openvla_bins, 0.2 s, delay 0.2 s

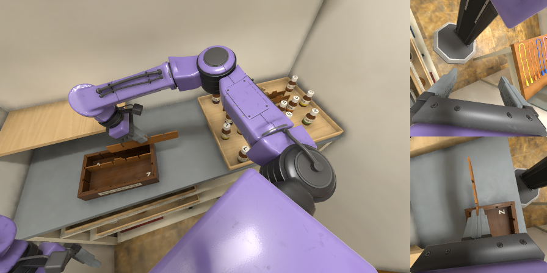R -228 6 592, 34 46 82, 27 79 -56, 3. L -275 332 347, 34 79 50, -18 58 -80, 94. Base. Head -44 55. Camera 640, 0 -57 -82

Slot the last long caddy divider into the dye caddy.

103 150 122 128 128 128 1 128 128 128 128 128 128 255 128 128 128 128 128
